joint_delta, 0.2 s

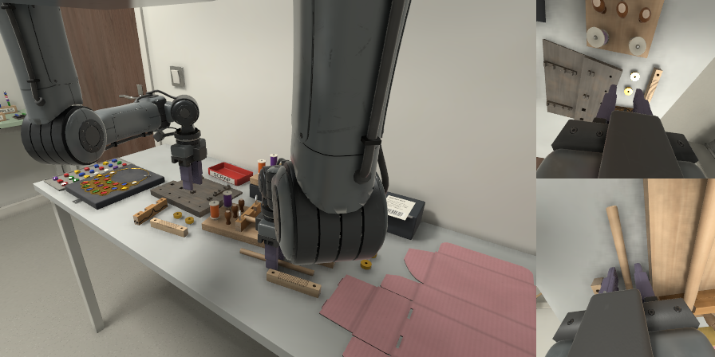R joints 1 2 -41 74 -7 -74 -53, 321 -7 15, 0 0 -100, 98 19 0, 32. L joints -6 -6 27 100 -67 -93 -39, 344 301 123, 0 0 -100, -98 -19 0, 32. Torso joints 649. Base. Camera -168 -340 503, 73 53 -42, 59 -81 1

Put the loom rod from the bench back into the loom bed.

R500500500500500500500468 B500500500
